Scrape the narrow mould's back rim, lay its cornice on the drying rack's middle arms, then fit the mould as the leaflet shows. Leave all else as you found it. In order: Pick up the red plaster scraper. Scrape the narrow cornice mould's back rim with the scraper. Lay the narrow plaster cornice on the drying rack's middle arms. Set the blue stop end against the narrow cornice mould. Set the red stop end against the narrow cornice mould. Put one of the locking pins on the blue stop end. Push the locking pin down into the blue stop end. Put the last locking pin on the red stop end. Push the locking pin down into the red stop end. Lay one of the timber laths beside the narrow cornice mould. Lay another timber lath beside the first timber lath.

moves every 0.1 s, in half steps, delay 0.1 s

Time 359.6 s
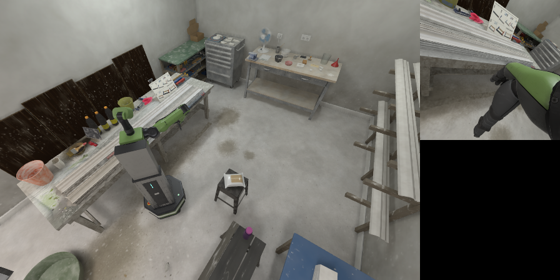C550 R396871619500600500473500596096t515488623i521606624m504606625r487607622e429763563

hold
B504500504
B513500515
B526501530
R495502508 B538502544
B550502554
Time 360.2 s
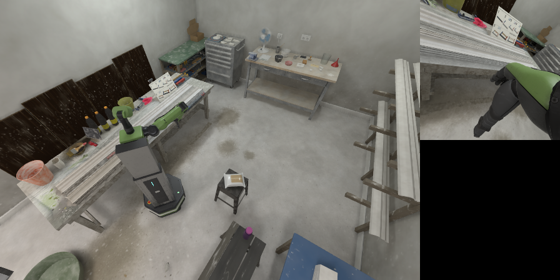C550 R385871630500600501466499594096t515488623i521606624m504606625r487607622e424763572

B558503560
B561504567
R496500500 B562505572
B559505571
B556504563
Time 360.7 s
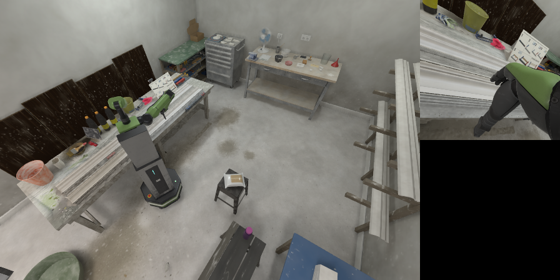C550 R332871670500600500444500583096t515488623i521606624m504606625r487607622e386763621

B549503554
B542503548
B530502532
R467554541 B517501515
R476530506
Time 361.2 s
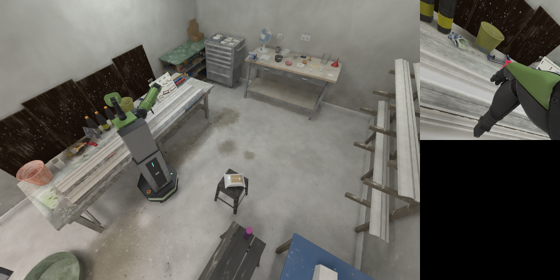C550 R292870689501600499430501571096t515488623i521606624m504606625r487607622e343761654

hold
R521484464
hold
hold
hold
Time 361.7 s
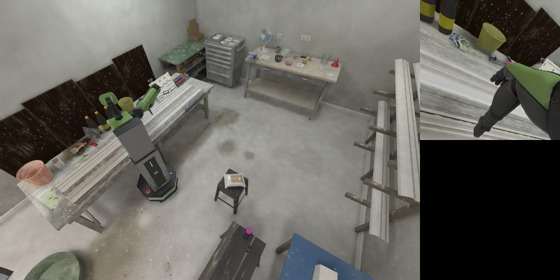C550 R293869684499600501430499572096t515488623i521606624m504606625r487607622e349764654

hold
hold
hold
hold
R500508500 B498500501
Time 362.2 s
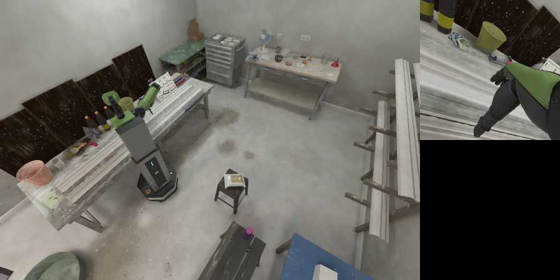C550 R289870688501600500430501571096t515488623i521606624m504606625r487607622e343762655

B496500505
B494500511
B492500518
B490500525
R480514506 B487500531
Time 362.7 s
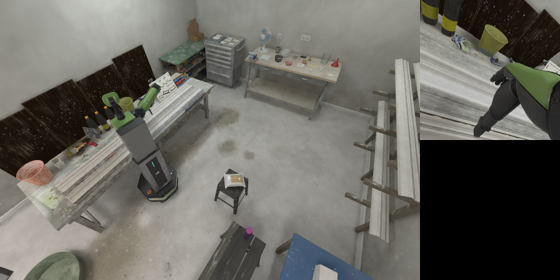C550 R289869685499600500427499569096t515488623i521606624m504606625r487607622e344763654

R470518506 B485499537
B484499544
B482499548
B479499552
B477498558
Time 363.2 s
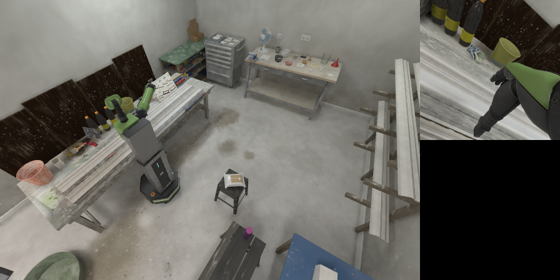C550 R274867675500600500418500557096t515488623i521606624m504606625r487607622e329761654

R471536510 B475498565
B474497567
R473538508 B472497571
B471497573
B469496574
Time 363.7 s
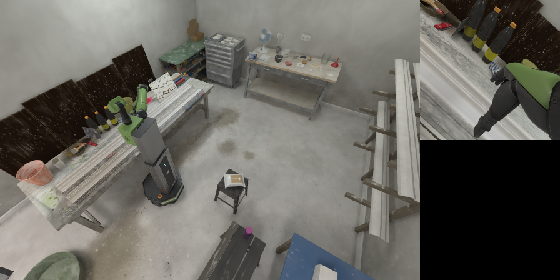C550 R250867656501600500406501535096t515488623i521606624m504606625r487607622e309761649

B468496576
B467496576
B466496578
B465496579
B465496579
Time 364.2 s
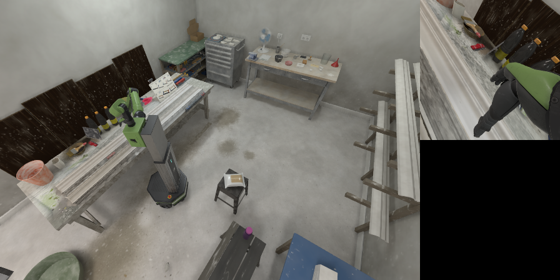C550 R226872624501600500400501505096t515488623i521606624m504606625r487607622e292762638

B464496581
B465496582
B465496582
B466496580
B466496578
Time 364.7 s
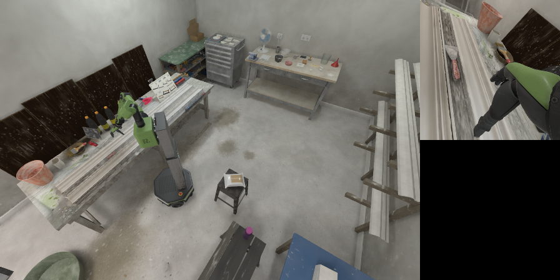C550 R218871585500600500404500473096t515488623i521606624m504606625r487607622e276763620

B467496576
B468496573
B469496570
B470496567
B471497562
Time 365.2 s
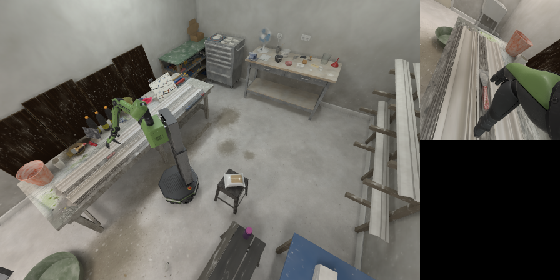C550 R221871547500600500417500445096t515488623i521606624m504606625r487607622e266763598

B473497556
B475497552
B477498548
B479498542
R500500502 B481498539
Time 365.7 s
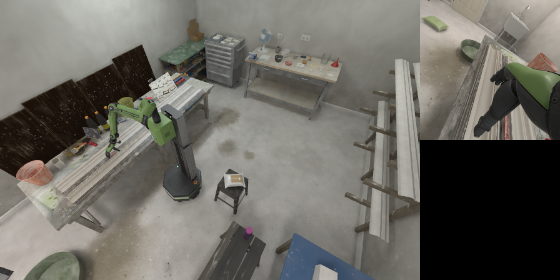C550 R232871520500600500432500427096t515488623i521606624m504606625r487607622e263763578

B483498535
B486498530
B488499525
B490499521
B492499518
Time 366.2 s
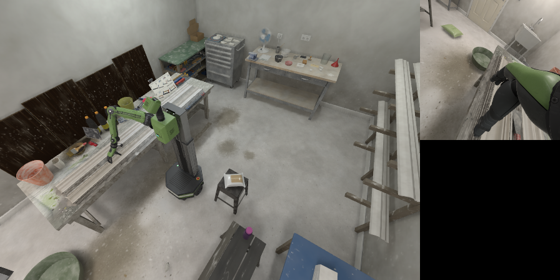C550 R241871506500600500443500418096t515488623i521606624m504606625r487607622e263763568

R500500502 B495499513
B497499508
hold
hold
R485516535496514504500t500502501i500498501m500497500r500498500 B500500500
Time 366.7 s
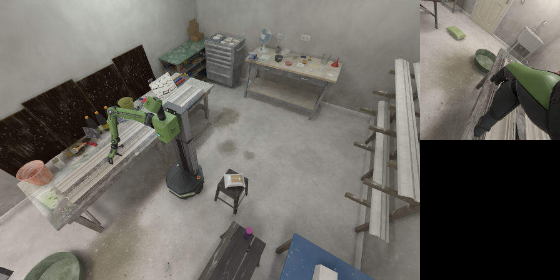C550 R243871504500600500445500416096t515488623i521606624m504606625r487607622e264763566

R472532573491530507500t500510501i500490501m500489500r500489500
R469538589489536507500t500511501i500489501m500488500r500488500
R473538585491534509500t500513500i500488500m500488500r500489500
R474536574493534509500t500512500i500489500m500488500r500488500
R477534564493534509500t500513500i500488500m500488500r500488500
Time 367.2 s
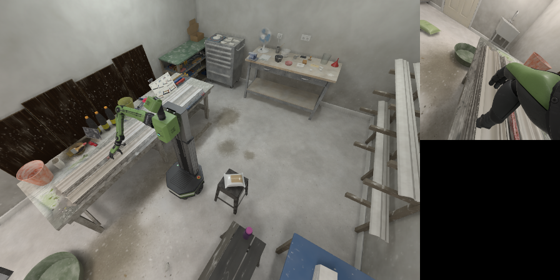C550 R235880523493599493425490435074t515502624i521591625m504592625r488593622e269778588

R477534558493534511500t500514500i500489500m500488500r500488500
R474534552493536511500t500512500i500489500m500488500r500488500
R469532543495536510500t500510500i500490500m500489500r500489500
R462530529497536510500t500506499i500495499m500498499r500494500
R459528517497536508500t500499500i500497500m500497500
